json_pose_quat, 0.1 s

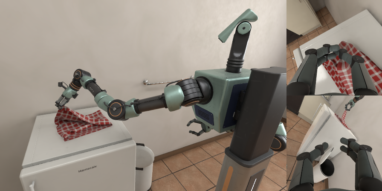R 277 -32 845, 32 94 -12, 70 -15 70, 30, tips 0 -24 145, 12 23 147, -12 23 146. L 552 750 1017, 17 60 -79, 86 -48 -18, 0, tips 0 5 142, 12 4 135, -12 -1 136. Camera -395 687 1419, 83 -43 -35, -44 -90 4
{"right": {"position": [0.277, -0.032, 0.845], "rotation": [0.150, -0.395, -0.635, -0.647], "gripper": 0.030, "thumb": [0.000, -0.024, 0.145], "index": [0.012, 0.023, 0.147], "middle": [-0.012, 0.023, 0.146]}, "left": {"position": [0.552, 0.750, 1.017], "rotation": [0.235, -0.829, -0.453, -0.229], "gripper": 0.000, "thumb": [0.000, 0.005, 0.142], "index": [0.012, 0.004, 0.135], "middle": [-0.012, -0.001, 0.136]}}

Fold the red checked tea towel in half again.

{"right": {"thumb": [0.000, -0.024, 0.146], "index": [0.012, 0.024, 0.146]}, "left": {"position": [0.570, 0.740, 1.037], "rotation": [0.229, -0.840, -0.430, -0.238], "thumb": [0.000, -0.018, 0.125], "index": [0.012, 0.008, 0.133], "middle": [-0.012, 0.009, 0.133]}}
